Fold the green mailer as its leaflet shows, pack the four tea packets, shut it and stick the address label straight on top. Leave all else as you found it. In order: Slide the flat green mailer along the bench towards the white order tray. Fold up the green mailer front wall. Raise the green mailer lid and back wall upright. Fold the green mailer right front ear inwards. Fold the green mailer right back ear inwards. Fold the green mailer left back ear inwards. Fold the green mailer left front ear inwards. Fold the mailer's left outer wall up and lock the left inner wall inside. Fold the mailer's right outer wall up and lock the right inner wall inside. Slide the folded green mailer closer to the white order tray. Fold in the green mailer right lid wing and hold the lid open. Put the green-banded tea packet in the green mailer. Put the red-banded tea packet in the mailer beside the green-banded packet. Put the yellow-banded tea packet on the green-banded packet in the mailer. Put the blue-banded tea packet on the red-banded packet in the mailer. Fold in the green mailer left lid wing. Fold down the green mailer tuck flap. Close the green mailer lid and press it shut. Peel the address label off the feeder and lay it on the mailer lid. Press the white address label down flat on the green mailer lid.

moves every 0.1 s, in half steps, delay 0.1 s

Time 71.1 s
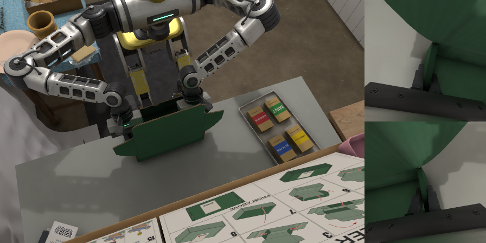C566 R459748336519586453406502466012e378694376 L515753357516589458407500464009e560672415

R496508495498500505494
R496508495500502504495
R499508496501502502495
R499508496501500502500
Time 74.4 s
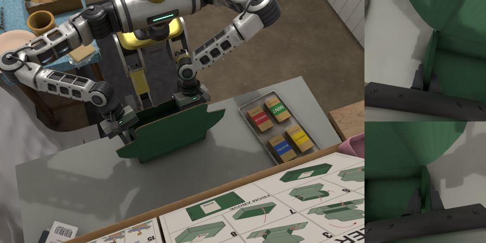C566 R459741336541580455420508441022e369697385 L514751362520586454408500461009e559668416

R498450507492466480500 L524500495
R503456497493466481488 L541500490
R512466482493466481500 L553502488
R520476469491466482489 L557500486
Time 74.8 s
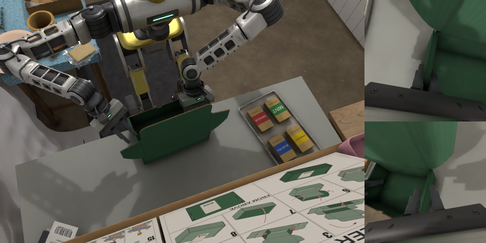C566 R459730338562570464438515423011e363698393 L518751361520586454408500461009e562669418

R524484458491466482500 L557500486e535500523
R527490453492466480500 L557500486499502498500e530498522
R525494449492466480500 L557500486
R524496447490468480500 L558500488
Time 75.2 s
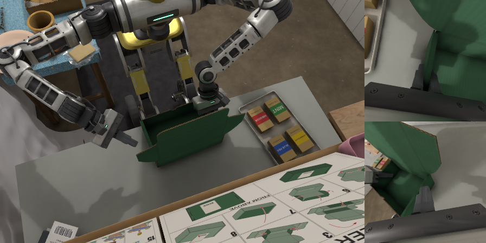C566 R463726330578558478462517409000e366698389 L530751358519586453408500462009e570669423

R527498448491468482500e547504451 L553500488
R527500448491466482500e555510444 L543500489
R524498447490466480500 L521500494
R524500447490466480500
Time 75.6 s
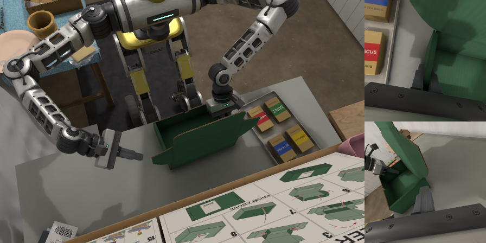C566 R470725317590544498490514401000e379701375 L542751356519586453408500462009e576671427

R526498451490468480500 L500500500
R528500463490468480500
R533502480492468480500
R538502498493468481500
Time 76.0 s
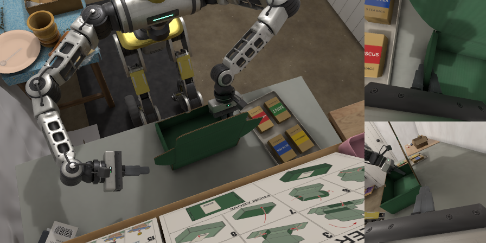C566 R475725309593533516514508401000e394706366 L542751356520586453408500462009e576671427

R540500514492470484500
R534500521492474486500
R520502513496486491500
hold
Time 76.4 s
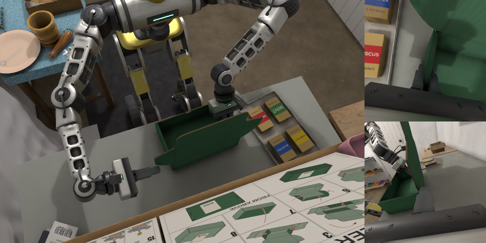C566 R483725311591521536537499407000e414709361 L542751356520586453408500462009e576671427

R498500501500500500500
hold
hold
R499500498
L501498502
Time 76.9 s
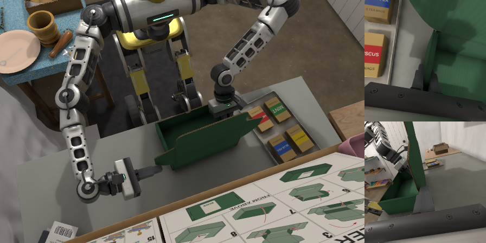C566 R484726312591521537538499407000e413709361 L542751356520586453408500462009e576671427

R498500501
hold
hold
hold
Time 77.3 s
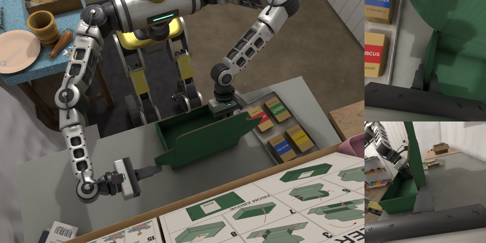C566 R483725312591521537538499407000e413709361 L542751356520586453408500462009e576670428

R493504516500500500519 L500508500
R490506534500500500540 L500516500
R497504542503500501535 L501516502500500500500
R513500538503498501511 L503516503
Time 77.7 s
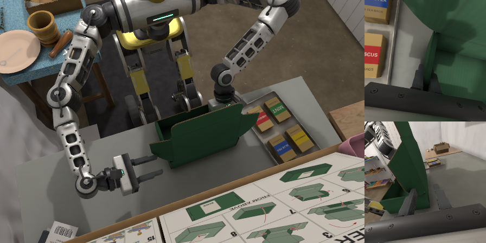C566 R482726316591521536537499407047e407710362 L541751356518586453407500464009e577671428

R531496531
R542490524
R547482520
R543474517e507484495
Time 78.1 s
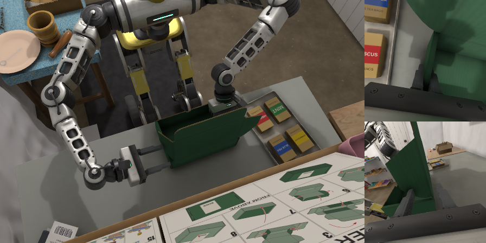C566 R488725322590521537538500408051e402711364 L542751356518586453407499463009e577671428

R536464514
R526456511
R523454508
R521452505502500499497
